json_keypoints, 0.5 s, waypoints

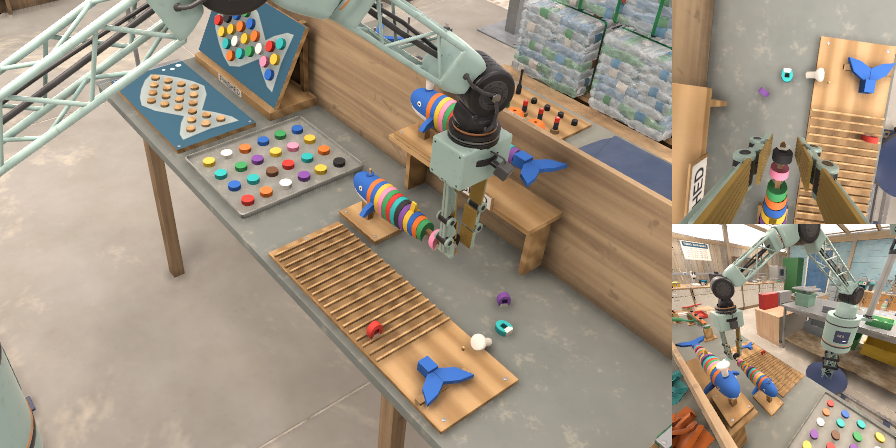R 704 -681 132, 0 0 -100, -88 48 0, 40. Base. Camera -339 -918 1027, 70 33 -63, 43 -90 0
{"arm": {"points": [704.1, -681.4, 252.5, 730.5, -695.7, 132.4, 677.6, -666.5, 132.5]}, "base": [0.0, 0.0, 0.000]}

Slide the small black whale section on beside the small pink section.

{"arm": {"points": [705.6, -679.2, 252.0, 714.5, -683.9, 132.0, 696.6, -674.0, 132.0]}, "base": [0.2, 0.4, 0.001]}
